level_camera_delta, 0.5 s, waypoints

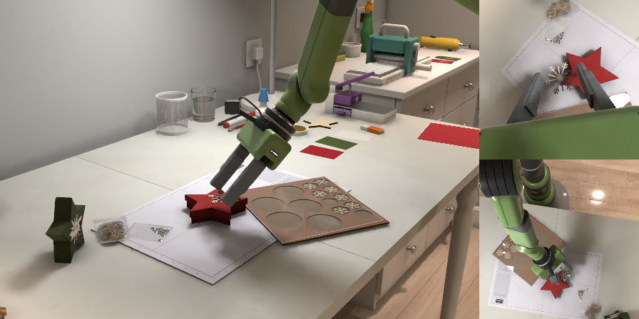R -30 408 899, -63 75 -19, -30 0 96, 61. Camera 475, 0 36 93, 100 0 0

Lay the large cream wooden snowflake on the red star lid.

R482526550500515500498
